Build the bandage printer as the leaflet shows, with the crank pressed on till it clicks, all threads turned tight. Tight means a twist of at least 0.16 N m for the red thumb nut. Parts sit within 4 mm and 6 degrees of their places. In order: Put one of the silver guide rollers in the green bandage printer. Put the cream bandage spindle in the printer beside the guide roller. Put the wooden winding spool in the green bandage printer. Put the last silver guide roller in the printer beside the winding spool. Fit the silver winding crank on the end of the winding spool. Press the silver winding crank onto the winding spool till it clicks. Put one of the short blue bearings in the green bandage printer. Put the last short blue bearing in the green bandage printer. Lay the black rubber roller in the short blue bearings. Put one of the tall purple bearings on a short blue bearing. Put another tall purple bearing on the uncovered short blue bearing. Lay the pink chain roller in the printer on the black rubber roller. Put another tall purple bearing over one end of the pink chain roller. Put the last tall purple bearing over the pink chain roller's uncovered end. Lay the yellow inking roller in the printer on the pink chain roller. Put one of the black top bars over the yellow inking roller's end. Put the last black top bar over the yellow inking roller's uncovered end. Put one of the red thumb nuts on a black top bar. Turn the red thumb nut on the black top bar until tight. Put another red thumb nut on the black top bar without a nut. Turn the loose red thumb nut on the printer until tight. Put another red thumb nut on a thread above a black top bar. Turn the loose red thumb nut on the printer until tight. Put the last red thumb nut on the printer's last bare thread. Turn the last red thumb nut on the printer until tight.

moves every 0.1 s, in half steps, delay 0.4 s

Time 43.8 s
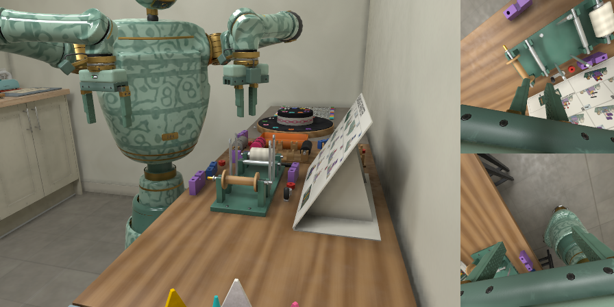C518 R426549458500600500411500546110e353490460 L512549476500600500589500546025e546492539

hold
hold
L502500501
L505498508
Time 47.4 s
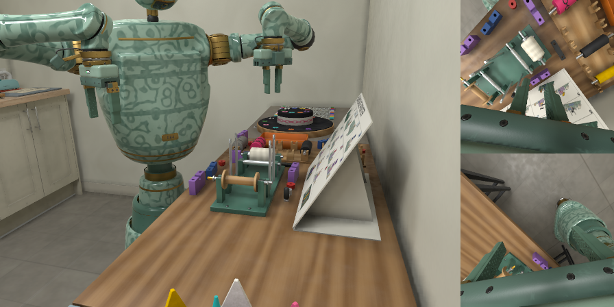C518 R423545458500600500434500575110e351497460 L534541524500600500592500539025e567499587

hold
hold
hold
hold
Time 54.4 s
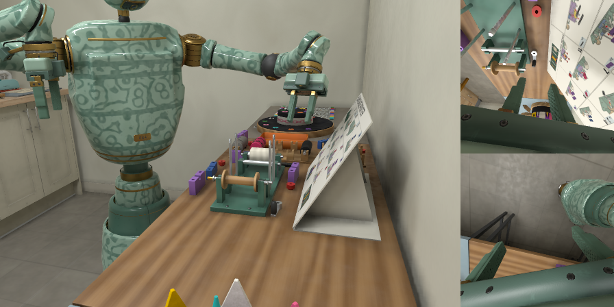C518 R392541457500600500478500598110e322503462 L547555478476587457586499449038e540524570

B523497500
B521497500
B519497500
B516497500
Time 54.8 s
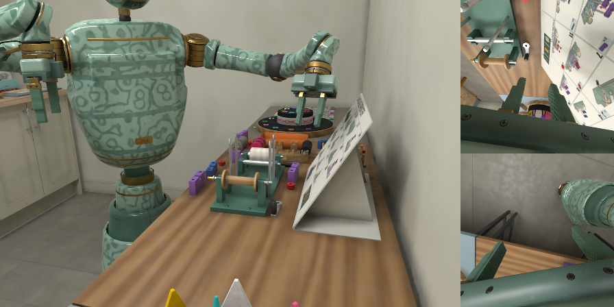C518 R396541447500600500478500598110e326503451 L551555468476587457586499449038e544524560

B512498500
B508499500
hold
hold
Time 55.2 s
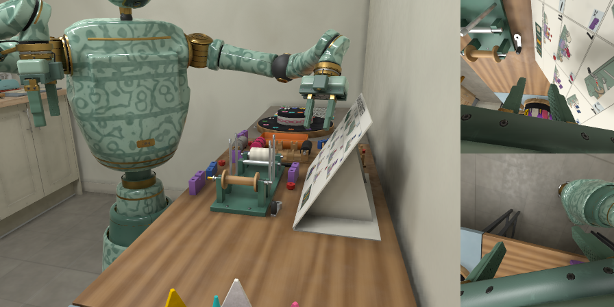C518 R400541438500600500478500598110e329503442 L554555460476587457586499449038e547524551

hold
L492508502507488504496
L486518501515472509500
L480526502524458515500
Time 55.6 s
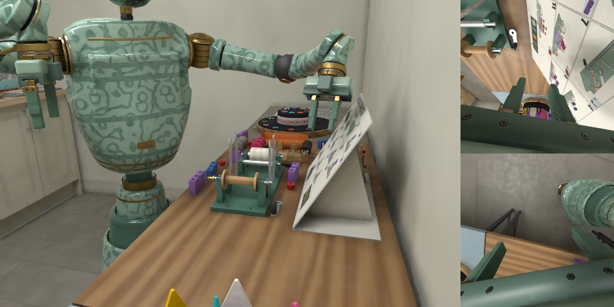C518 R401541434500600500478500598110e331503439 L556555456476587457586499449038e548524547

L475532503527450517500
L472536504530446516500
L472536504530444516500
L472536504529442513500
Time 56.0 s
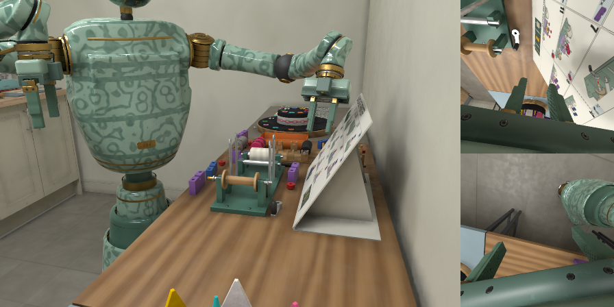C518 R401541435500600500478500598110e331503439 L554557456477588459591504458034e548524547

L472536504529440511500
L471534506527440509500
L471534506525440508500
L472534504526440507500
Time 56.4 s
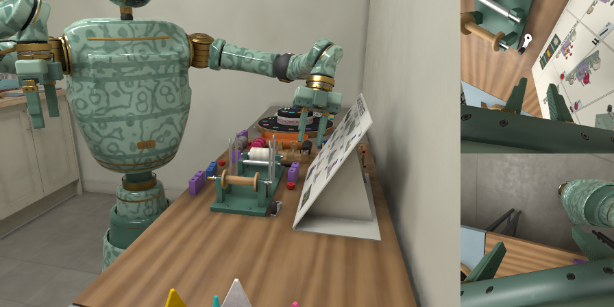C518 R401541435500600500478500598110e331503439 L549564457480593470598520499034e548523544

L472536504527440505500
L474534505525438501500
L472534504524438498500
L472538504524440498500
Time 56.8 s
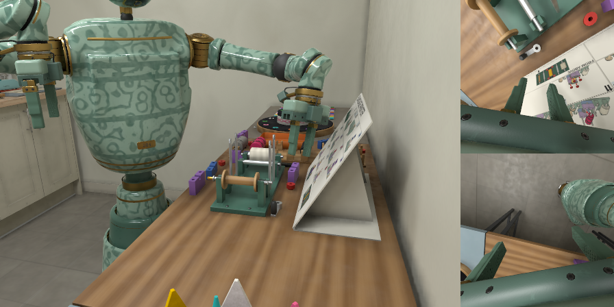C518 R401541435500600500478500598110e331503439 L543571458484597480589523540034e546523540

L474542505523442497500
L479544504515458498500
L486540503508476498500
L493524503503488499500
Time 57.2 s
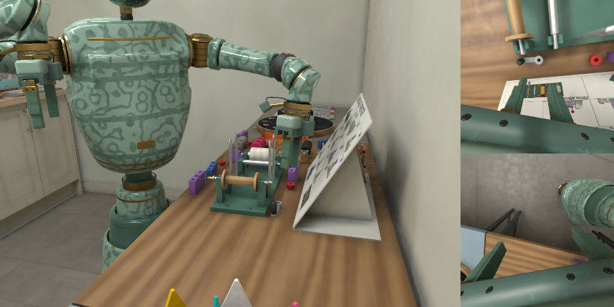C518 R401541435500600500478500598110e331503439 L537580458489599494556511582034e544523534

L496508502
hold
hold
L498520499
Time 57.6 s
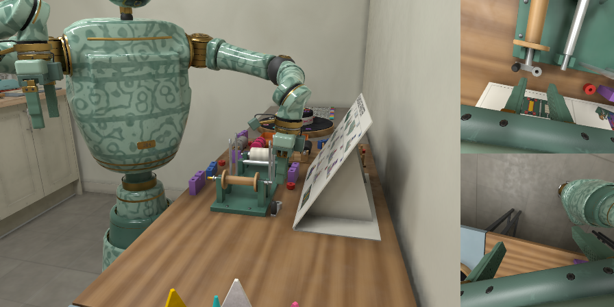C518 R401541435500600500478500598110e331503439 L533589459491600503528500596034e541525529

L497540501
L495554501
L496556502
L495548501
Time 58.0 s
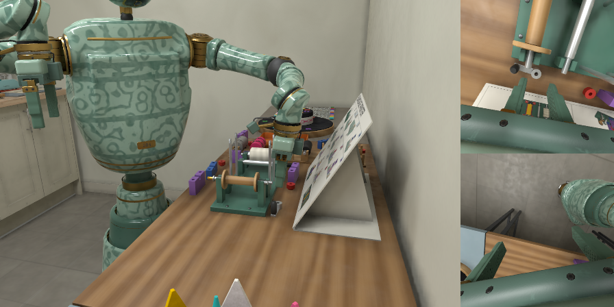C518 R401541435500600500478500598110e331503439 L532590459491600503526499597034e541525529

L495536501
L499520502
hold
hold
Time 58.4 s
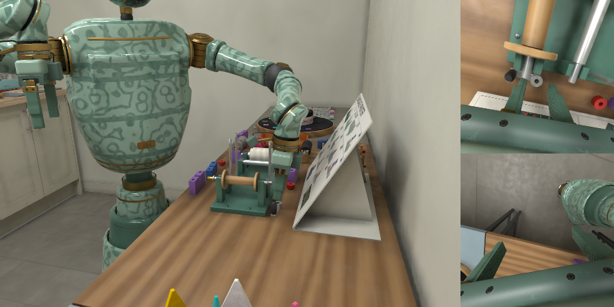C518 R401541435500600500478500598110e331504439 L531601459491600503526499597034e539531528

hold
L499500502500502500476
hold
hold
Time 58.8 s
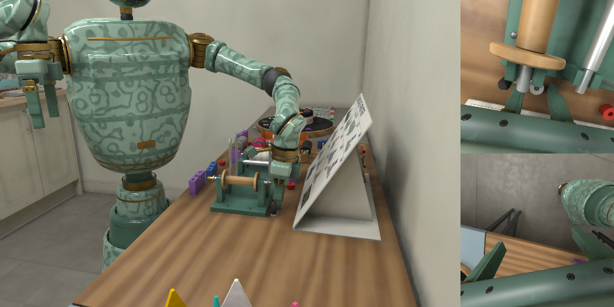C518 R401541435500600500478500598110e331503439 L531606459491600503526500597034e537533528

hold
L499488502
L499468502
L500448500
L500434500
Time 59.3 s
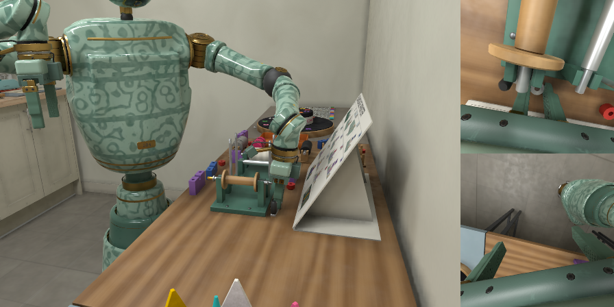C518 R401541435500600500478500598110e331503439 L531606459491600503527500596021e537533528

L498422499
L497410501503498499500
L491402499503494499500
L479398496500492500500
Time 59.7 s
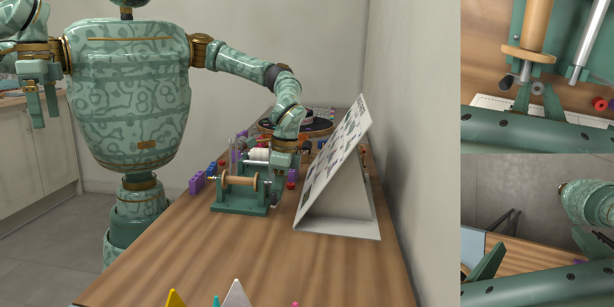C518 R401541435500600500478500598110e331504439 L531598460491600503527500596021e539530529

L462404493500486500500
L441420490500476500500
L420450486500466500500
L405486482500462500500
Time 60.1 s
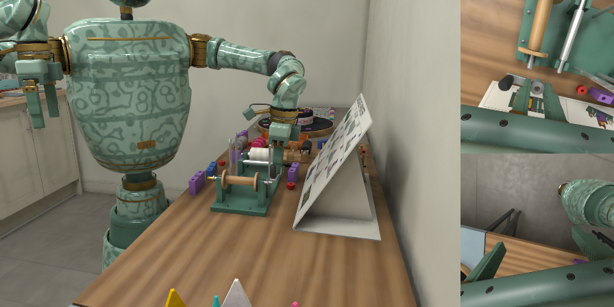C518 R401541435500600500478500598110e331504439 L530582459491600503525499597021e542521529

L401518482500460500500
L404540484500460500500
L412548484499462502500
L420548486499466502500
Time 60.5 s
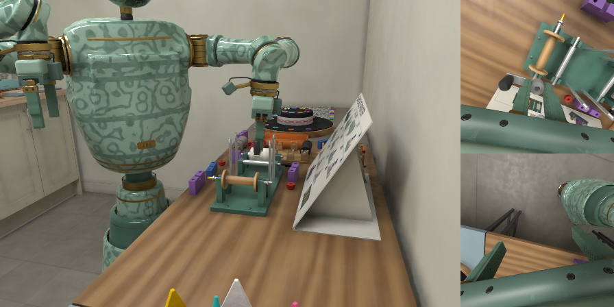C518 R401541435500600500478500598110e331503439 L516565456492600501504499600021e541511526

L421546487499470502500e464468459
L420546489499472502500e439404442
L423548488499470502500e408378432
L432558489499468502500e389408432
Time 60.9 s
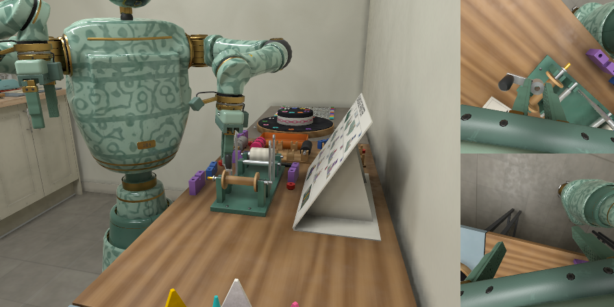C518 R401541435500600500478500598110e331503439 L496574452492600499476499597021e535511517

L442570488498470499500e385452439
L459570491498480499500e412492456
L478558494497490501500e455520475
L492536498e483518490
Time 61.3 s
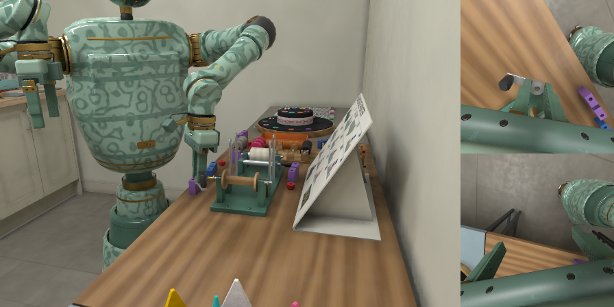C518 R401541435500600500478500598110e331503439 L479585450492600497455499589021e522497505

Le493506496
L499500502
hold
L500500500
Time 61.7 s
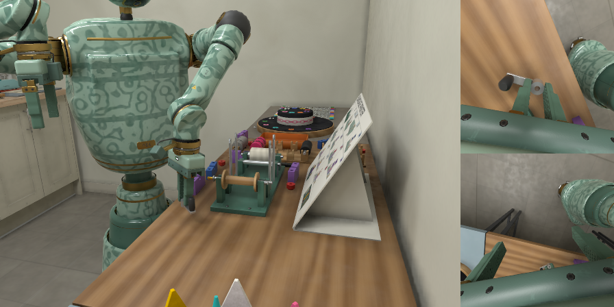C518 R401541434500600500478500597110e331503439 L472598448493600495444500583021e504493496

L500512500
L500526500
L502530501
L502524501
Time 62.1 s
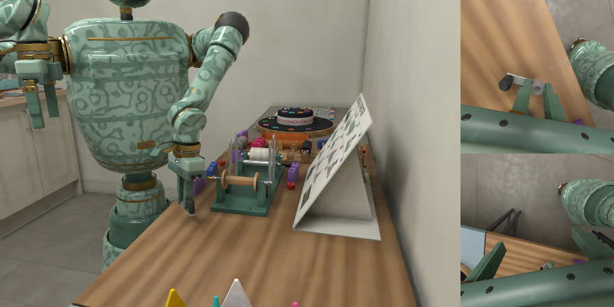C518 R401541435500600500478500598110e331504439 L471599448492600495444500583021e503494495

L499520502
L499516502
L499512502
hold
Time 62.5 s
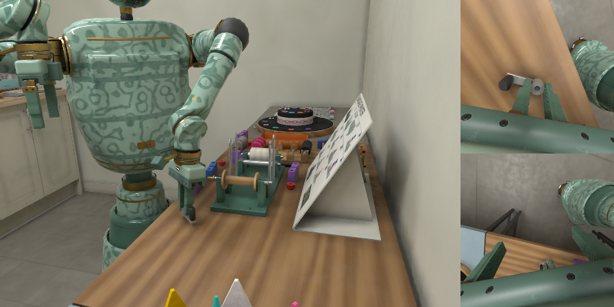C518 R401541435500600500478500598110e331504439 L472604448492600495444500583021e502498494

hold
L499512502503500499517
hold
L501510503500500500500
hold
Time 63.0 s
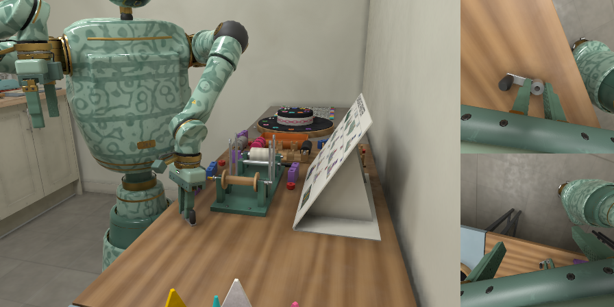C518 R401541435500600500478500598110e331504439 L472606448493600494444501583021e502500494

L501502503
L501482503
L501458503502502501500
L498442503497510498500
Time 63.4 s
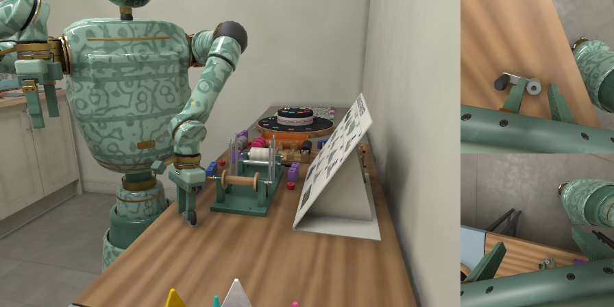C518 R401541435500600500478500598110e331504439 L472606447493600494444501583038e501500494

L497446505493522493500
L496466507488542485500
L495486509484556481500
L496496510481560477500
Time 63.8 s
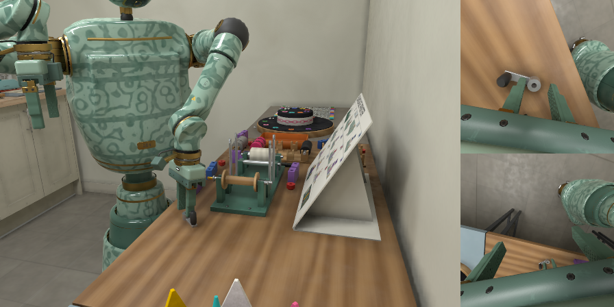C518 R401541434500600500478500598110e331504439 L472602448493600494445501583038e503497494

L495500511482562475500e475476499
L495500511486562473500e496496500
L495500511487560471500e514514499
L496498510487560468500e525526501
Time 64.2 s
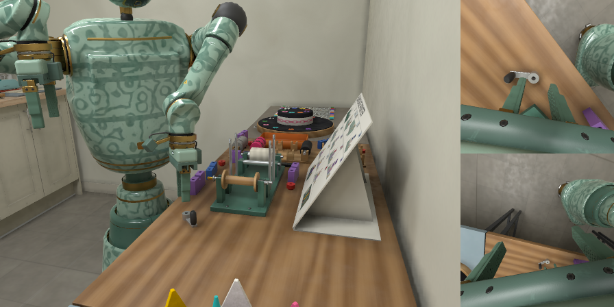C518 R401541435500600500478500598110e331504439 L471595449500599487470513595038e500487496

L496498507488558467500e528534501
L496496507490556463500e522534499
L496498510492556463500e520542498
L496498510493556461500e515544498
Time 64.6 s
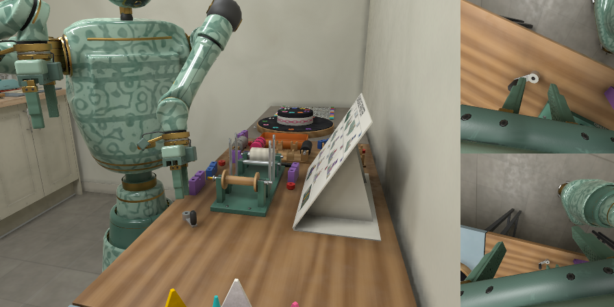C518 R401541435500600500478500598110e331504439 L470595451510596474519524595038e499486496

L498498508496552460500e513544498
L496498507497544463500e508542498
L496498507498532473500e507536500
L498498503499516486500e504520500
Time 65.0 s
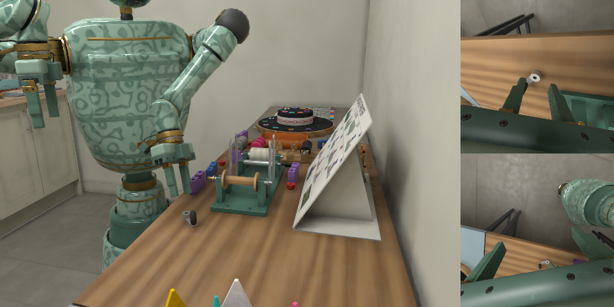C518 R401541435500600500478500598110e331504439 L469594453521589460563519576038e504494495

hold
hold
hold
L508512486497500501500e516526505
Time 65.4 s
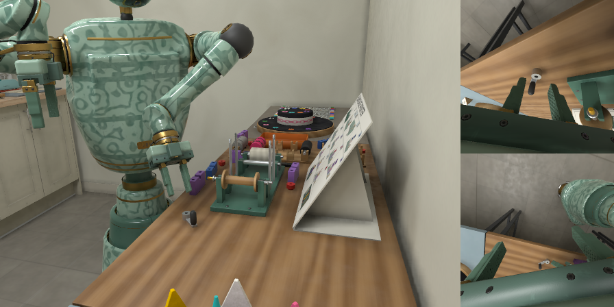C518 R401541435500600500478500598110e331503439 L468594454528582451586500550038e506502495

L516526470e524554510
L522538464497500501500e530572516
L521542466e525578520
L516542474e519570519
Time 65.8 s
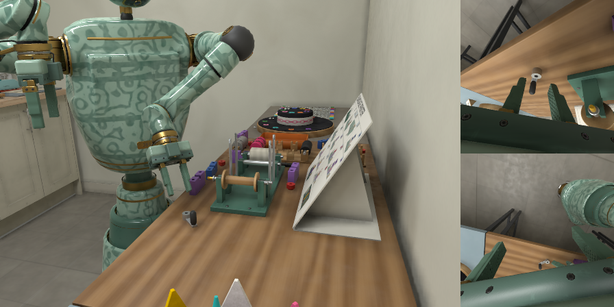C518 R401541435500600500478500598110e331503439 L468594454529582450587498549038e506503495

L511532481e507546511
L506518490
hold
hold
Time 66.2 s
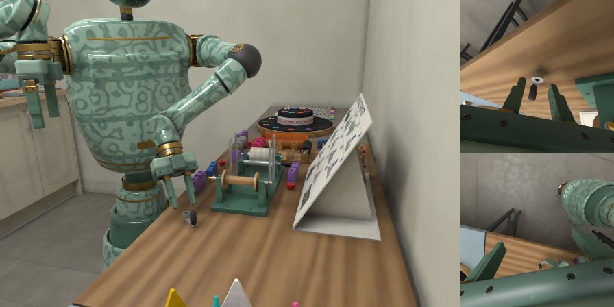C518 R401541435500600500478500598110e331503439 L472601447529581449587499549038e512517498

hold
L500500500500500500472
hold
hold
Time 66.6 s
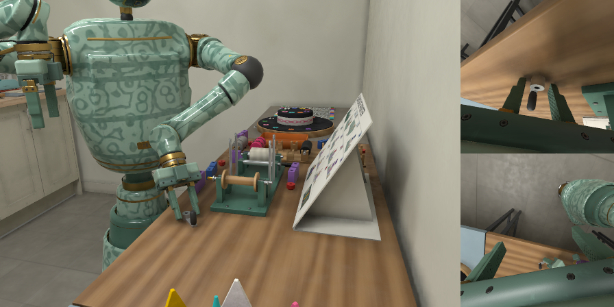C518 R401541435500600500478500598110e331504439 L474606445529581449587499548038e512523500

hold
L499486502
L499466502
L494456506505508491500
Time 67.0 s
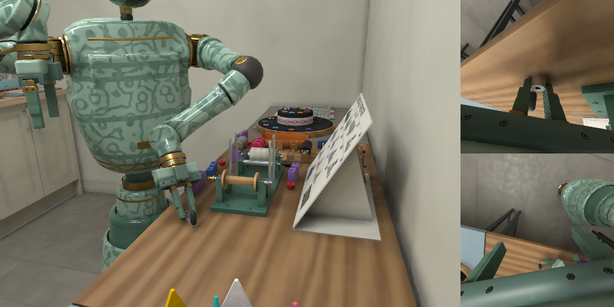C518 R401541435500600500478500598110e331504439 L474606445529581449587499548021e512523500

L485460517512522477500
L475472525519534465500
L472484530525540459500
L471492532528542458500e442470472
